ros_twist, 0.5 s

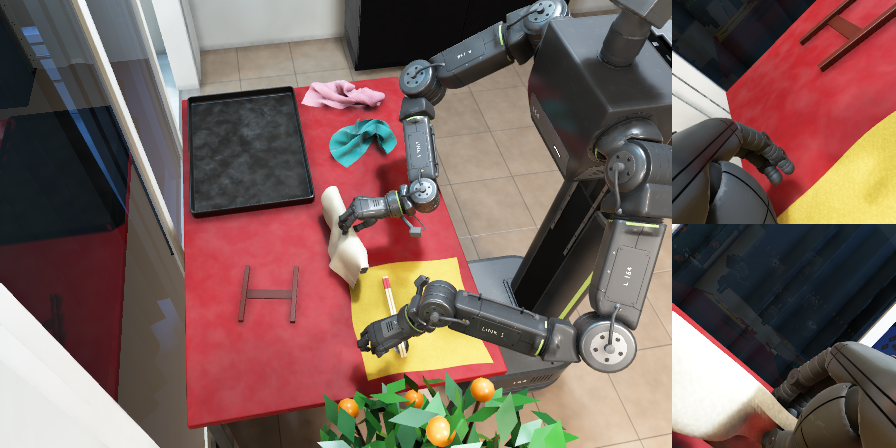R 545 -2 91, 57 -2 -82, 82 -3 57, 5, tips 11 29 104, 21 45 105, 6 48 105, -9 36 47, -18 35 43. L 524 285 63, 0 0 -100, -100 1 0, 45, tips 13 -11 104, 20 -68 105, 6 -68 105, -8 -34 55, -18 -33 50. Base. Camera 705 749 1161, -10 -58 -81, -99 16 1

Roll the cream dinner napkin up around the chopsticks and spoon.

right_twist: {linear: {x: 0.040, y: 0.002, z: -0.032}, angular: {x: -0.01, y: -0.03, z: 0.00}}
right_gripper: {position: 0.000}
right_thumb: {thumb_x: 0.000, thumb_y: 0.000, thumb_z: 0.000}
right_index: {index_x: 0.000, index_y: 0.000, index_z: 0.000}
right_middle: {middle_x: 0.000, middle_y: 0.000, middle_z: 0.000}
right_ring: {ring_x: 0.000, ring_y: 0.000, ring_z: 0.000}
right_little: {little_x: 0.000, little_y: 0.000, little_z: 0.000}
left_twist: {linear: {x: 0.000, y: 0.000, z: 0.000}, angular: {x: 0.00, y: 0.00, z: 0.00}}
left_gripper: {position: 0.044}
left_thumb: {thumb_x: 0.000, thumb_y: 0.000, thumb_z: 0.000}
left_index: {index_x: 0.000, index_y: 0.000, index_z: 0.000}
left_middle: {middle_x: 0.000, middle_y: 0.000, middle_z: 0.000}
left_ring: {ring_x: 0.000, ring_y: 0.000, ring_z: 0.000}
left_little: {little_x: 0.000, little_y: 0.000, little_z: 0.000}
cmd_vel: {linear: {x: 0.000, y: 0.000}, angular: {z: 0.000}}
